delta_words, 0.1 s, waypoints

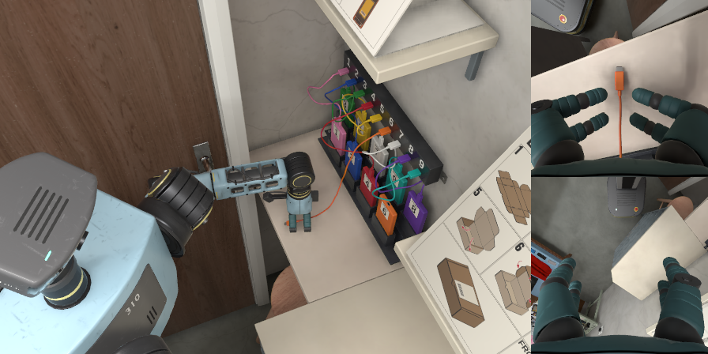R -129 675 122, 0 100 0, 49 0 87, 112, tips 19 -66 131, 19 66 131, -19 66 131, -19 -66 131. L 15 1214 764, -1 100 2, -2 -2 100, 26, tips 19 21 110, 19 -21 109, -19 -21 109, -19 21 109. Base. Camera 1240, -5 80 60, 100 6 0

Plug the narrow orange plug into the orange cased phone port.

R right 0 tipaway 0 L right 1 down 25 close 1t500499500i500501499m500501499r500499499 B500500500
